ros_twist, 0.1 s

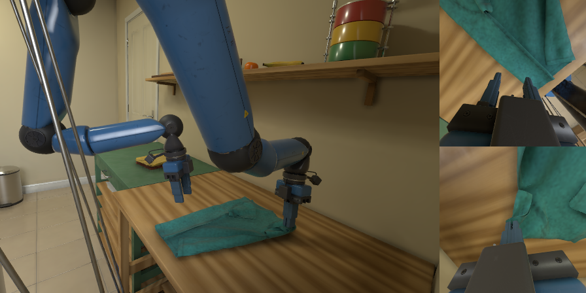R 557 -176 61, -11 -11 -99, 16 98 -13, 2. L 341 86 98, 17 -12 -98, -84 -53 -8, 47. Base. Camera 6 -446 397, 65 73 -21, 75 -65 8

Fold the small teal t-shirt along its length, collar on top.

right_twist: {linear: {x: -0.007, y: -0.060, z: -0.064}, angular: {x: -0.11, y: -0.16, z: -0.07}}
right_gripper: {position: 0.005}
left_twist: {linear: {x: 0.071, y: -0.020, z: 0.003}, angular: {x: -0.07, y: 0.13, z: 0.48}}
left_gripper: {position: 0.044}
cmd_vel: {linear: {x: 0.000, y: 0.000}, angular: {z: 0.00}}
